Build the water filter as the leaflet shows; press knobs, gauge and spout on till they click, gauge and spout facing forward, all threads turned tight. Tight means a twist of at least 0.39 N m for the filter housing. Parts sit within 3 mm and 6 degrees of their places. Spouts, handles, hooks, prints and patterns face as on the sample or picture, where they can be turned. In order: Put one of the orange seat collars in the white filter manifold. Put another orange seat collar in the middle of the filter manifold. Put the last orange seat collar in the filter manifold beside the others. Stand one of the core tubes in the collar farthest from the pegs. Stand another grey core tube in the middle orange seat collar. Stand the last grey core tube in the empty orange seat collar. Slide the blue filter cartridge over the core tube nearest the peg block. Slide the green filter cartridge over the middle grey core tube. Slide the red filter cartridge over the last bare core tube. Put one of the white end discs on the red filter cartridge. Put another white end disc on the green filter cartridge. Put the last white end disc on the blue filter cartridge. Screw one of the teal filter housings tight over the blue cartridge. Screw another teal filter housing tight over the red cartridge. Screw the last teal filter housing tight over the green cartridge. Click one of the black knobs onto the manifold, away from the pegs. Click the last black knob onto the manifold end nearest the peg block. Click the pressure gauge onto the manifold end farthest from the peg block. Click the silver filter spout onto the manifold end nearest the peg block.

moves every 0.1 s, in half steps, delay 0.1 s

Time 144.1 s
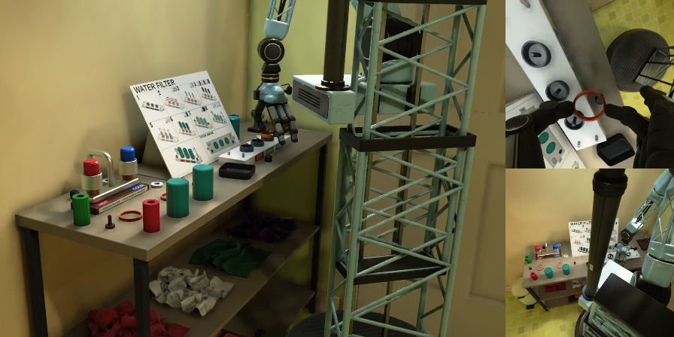C518 R516615711502600499561498421048t500463659i530595676m500534661r470603673e549435709

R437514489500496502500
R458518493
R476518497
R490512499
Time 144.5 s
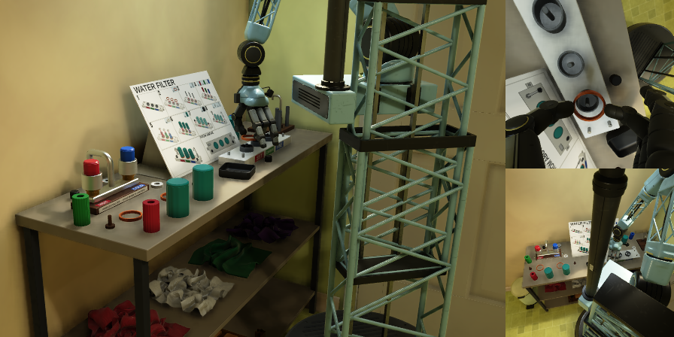C518 R502618708502600499564498423048t500463659i530595676m500534661r470603673e541439710

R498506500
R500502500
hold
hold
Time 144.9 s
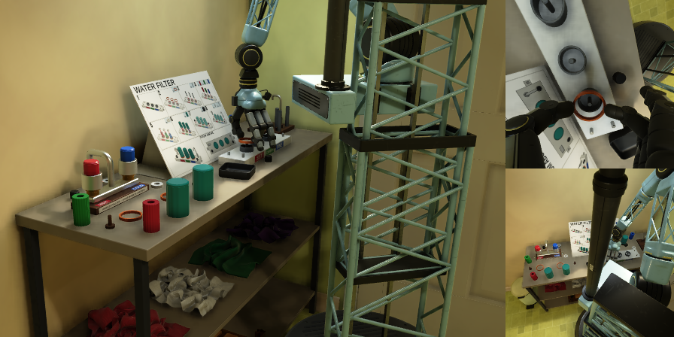C518 R501620708501600499564498423048t500463659i530595676m500534661r470603673e539441710

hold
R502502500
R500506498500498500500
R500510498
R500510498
